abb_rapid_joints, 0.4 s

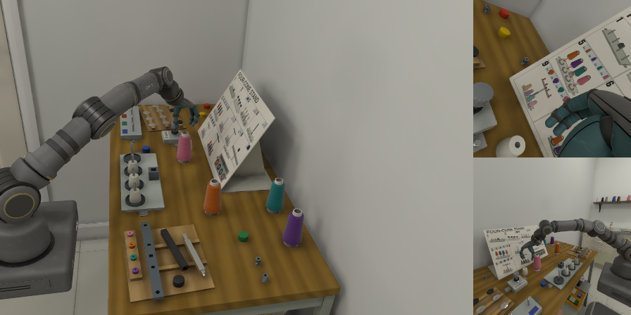R joints -27 54 41 48 -55 57 40, 526 431 109, -1 0 -100, 91 41 -1, 45, tips 13 10 104, 18 68 105, 3 68 105. Torso joints 382. Base. Camera 314 -892 780, 26 82 -51, 97 -24 10
MoveAbsJ [-27.2,53.9,41.4,48.0,-54.5,56.6,39.7], vmax, fine, tool0;
g_MoveTo 44.9;
Set_thumb [12.6,10.5,104.1];
Set_index [17.9,67.8,105.2];
Set_middle [3.2,68.2,105.3];
Set_torso [382.3];
Set_base [0.0,0.0,0.0];

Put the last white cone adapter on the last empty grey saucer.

MoveAbsJ [-27.9,60.8,41.0,44.8,-55.0,50.6,34.0], vmax, fine, tool0;
g_MoveTo 45.2;
Set_thumb [12.7,10.2,104.1];
Set_index [17.9,68.0,105.2];
Set_base [0.1,0.0,0.0];
